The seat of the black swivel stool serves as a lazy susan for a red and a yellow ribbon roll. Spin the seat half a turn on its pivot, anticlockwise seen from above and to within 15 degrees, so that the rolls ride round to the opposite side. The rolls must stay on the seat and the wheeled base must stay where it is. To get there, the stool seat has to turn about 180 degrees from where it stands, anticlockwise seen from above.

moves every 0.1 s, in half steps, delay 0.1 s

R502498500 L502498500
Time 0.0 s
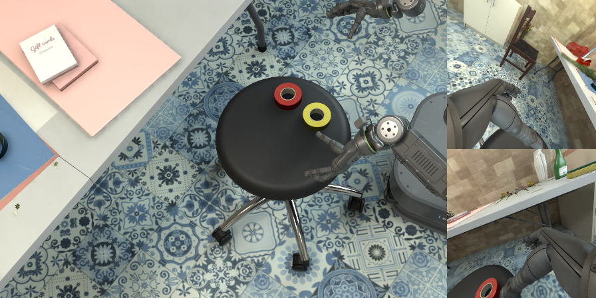C564 R549889532427549453448505586081t513490603i518589604m503590605r489590602l476588586e627838592 L524866421418538543529463588080t513510603i518411604m503411605r489410602l476412586e619851371

R502494500 L502494500
R502482500e500484500 L502480500e498482500
R502464502e500466500 L502464502e498466500
R502446502e502450500 L502446502e498450500
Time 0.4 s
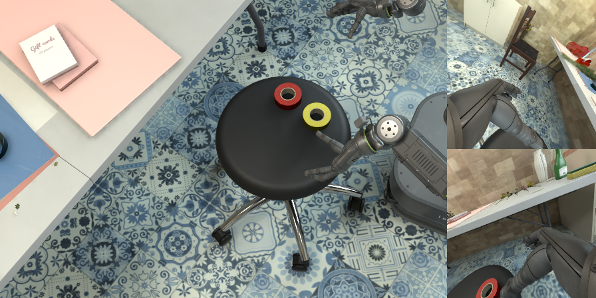C564 R549886532427549453448505586081t513490603i518589604m503590605r489590602l476588586e627836592 L524863421418538543529463588080t513510603i518411604m503411605r489410602l476412586e619849371

R502436502e504444500 L504436502e498446500
R502438500e504444500 L502436500e498446500
R502444500e500448500 L502442500e500448500
R502446500e500448500 L502446500e500450500
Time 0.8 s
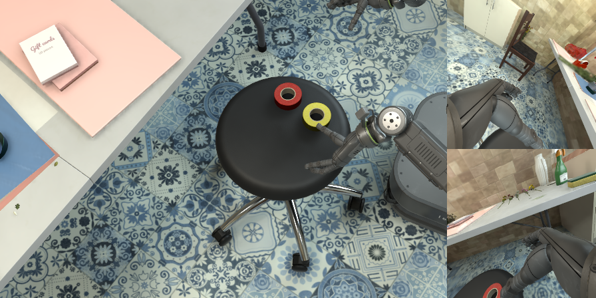C564 R549876532427549453448505586081t513490603i518589604m503590605r489590602l476588586e628826592 L524853421418538543529463588080t513510603i518411604m503411605r489410602l476412586e619840371

R502448500e500448500 L502448502e500450500
R502450500e500450500 L504450502e500450500
R502460500e496456500 L504458502e500452500
R502474502e492470500 Le502464498
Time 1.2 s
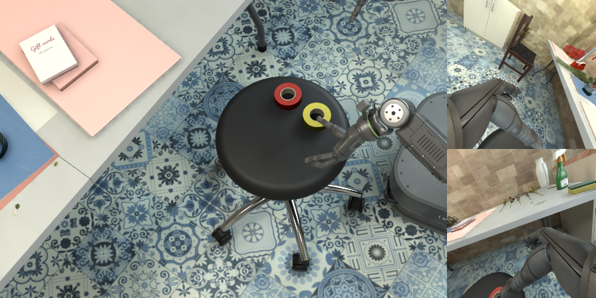C564 R549868532427549453448505586081t513490603i518589604m503590605r489590602l476588586e628820592 L524845421418538543529463588080t513510603i518411604m503411605r489410602l476412586e619833371

L502488500
hold
hold
hold
L498506506500504500500
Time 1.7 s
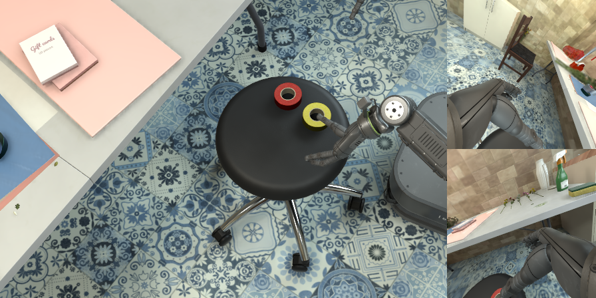C564 R549866532427549453448505586081t513490603i518589604m503590605r489590602l476588586e627816592 L524843421418538543529463588080t513510603i518411604m503411605r489410602l476412586e619829371

L494520514502510496500
L482548530502520492500
L474572544502528490500
L467590554502532490500
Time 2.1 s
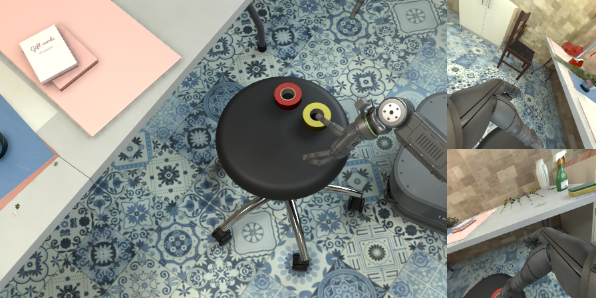C564 R549866532427549453448505586081t513490603i518589604m503590605r489590602l476588586e627816592 L523847423421539548533462586080t513510603i518411604m503411605r489410602l476412586e618830371

L467600556500530488500
L467606558498526490500
L469608556496524490500
L471612554496520490500
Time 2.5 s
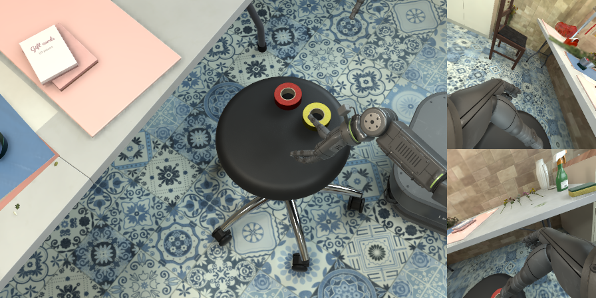C564 R549866532427549453448505586081t513490603i518589604m503590605r489590602l476588586e627816592 L516866434435544562546459578080t513510603i518411604m503411605r489410602l476412586e605835371

L473612550494516492500
L476614548490512492500
L478616544488508492500
L480618540486504490500
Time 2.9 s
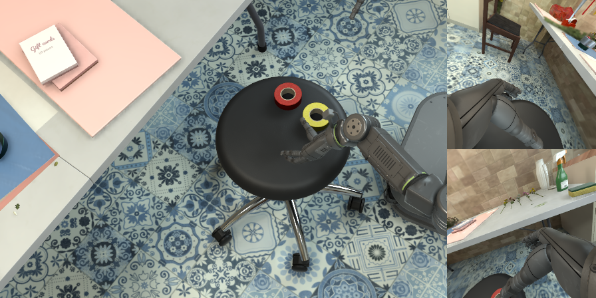C564 R549866532427549453449505586081t513490603i518589604m503590605r489590602l476588586e627816592 L511886442443550566552459575080t513510603i518411604m503411605r489410602l476412586e591844374

L482620534484502490500
L486620528480500488500
L490618524480500486500
L494608518480500484500
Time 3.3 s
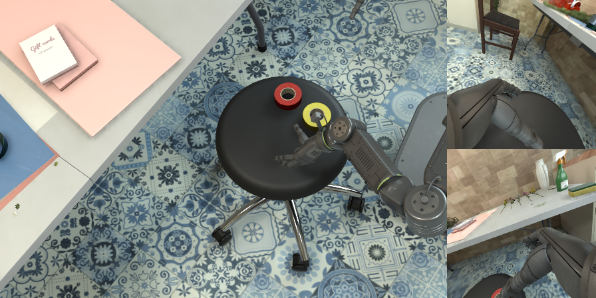C564 R549866532427549453449505586081t513490603i518589604m503590605r489590602l476588586e627816592 L508907448448560561550463578080t513510603i518411604m503410605r489410602l476412586e580857379

L496592512482500484500
L500566508486500486500
L500544504490502490500
L502522502
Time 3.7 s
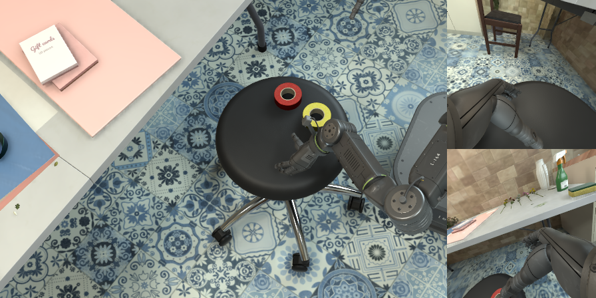C564 R549866532427549453449505586081t513490603i518589604m503590605r489590602l476588586e627816592 L507922450454569556547466581080t513510603i518411604m503410605r489410602l476412586e575864383

L502508500498500498500
hold
hold
hold
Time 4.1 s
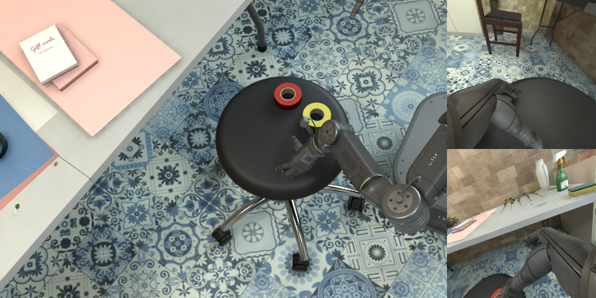C564 R549866532427549453448505586081t513490603i518589604m503590605r489590602l476588586e627816592 L507925450456571554547467582080t513510603i518411604m503410605r489410602l476412586e574866384

hold
hold
R504498500 L502496500
hold
L502496502
L502496502
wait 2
L502500500
L502506500
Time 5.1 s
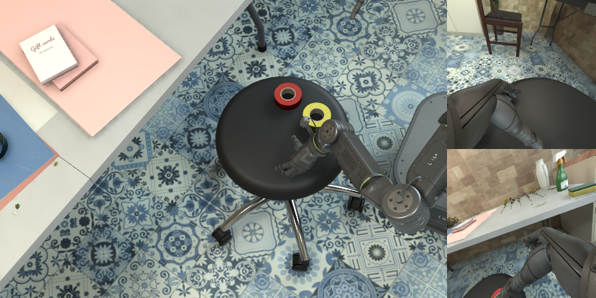C564 R549866532427549453448505586081t513490603i518589604m503590605r489590602l476588586e627816592 L507924450455571554547467582080t513510603i518411604m503410605r489410602l476412586e574866384

L502510500
L502512500
L502512500
L502512500
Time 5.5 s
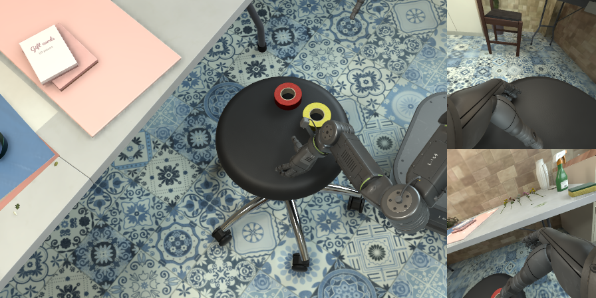C564 R549866532427549453448505586081t513490603i518589604m503590605r489590602l476588586e627816592 L507926450455571554547467582080t513510603i518411604m503410605r490410602l476412586e574867384

L502514500
L500498500
hold
Lr497499500
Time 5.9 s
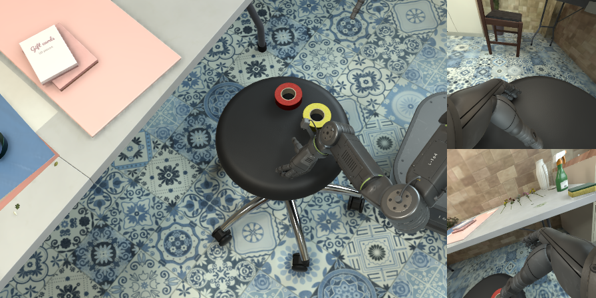C564 R549866532427549453448505586081t513490603i518589604m503590605r489590602l476588586e627816592 L507927450455571554547468582080t513510603i518411604m504410605r492410602l476412586e574867384

Lr497499500
Lr497499500
Lr497499500
L504500500r497499500
L504508498
L506514498r497500500
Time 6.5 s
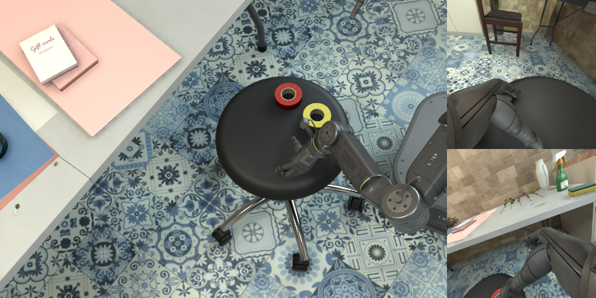C564 R549866532427549453448505586081t513490603i518589604m503590605r489590602l476588586e627816592 L507926450455571554547467582080t513510603i518411604m503410605r490410602l476412586e574867384

L504516498
Lr495499500
Lr495498500
L502510500
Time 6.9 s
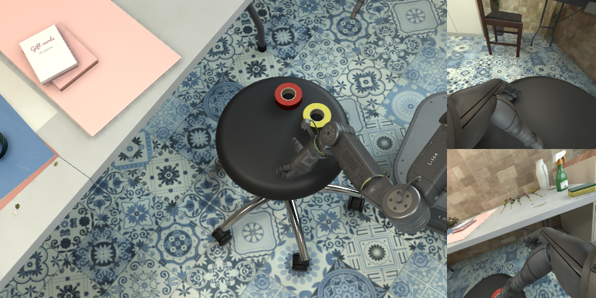C564 R549866532426549453448505586081t513490603i518589604m503590605r489590602l476588586e627816592 L508927449455571553547468582080t513510603i518411604m504410605r493411602l476412586e574867384

Lr494497500
Lr493496500
L504510502
L508510500r492496499
L516510500504500496500r491496499
L528510500504500494500r490496499
